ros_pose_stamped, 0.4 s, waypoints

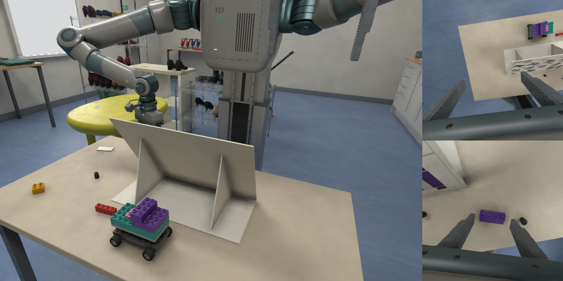R 309 -263 787, 0 0 -100, -35 -94 0, 82. L 551 285 1216, 0 0 -100, 0 -100 0, 128. Base. Camera 1050 301 1249, -84 -34 -42, -39 92 3
right_pose: {position: {x: 0.3094, y: -0.2626, z: 0.7873}, orientation: {x: 0.984, y: -0.178, z: 0.001, w: 0.002}}
right_gripper: {position: 0.0816}
left_pose: {position: {x: 0.5510, y: 0.2852, z: 1.2155}, orientation: {x: -1.000, y: 0.000, z: 0.001, w: 0.000}}
left_gripper: {position: 0.1280}
base: {forward: 0.0000, left: 0.0000, turn_left: 0.000}

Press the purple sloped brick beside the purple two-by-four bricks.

right_pose: {position: {x: 0.3110, y: -0.2618, z: 0.7582}, orientation: {x: 0.984, y: -0.178, z: 0.001, w: 0.002}}
left_pose: {position: {x: 0.5509, y: 0.2854, z: 1.2155}, orientation: {x: -1.000, y: 0.000, z: 0.000, w: 0.000}}
base: {forward: 0.0000, left: 0.0001, turn_left: 0.000}
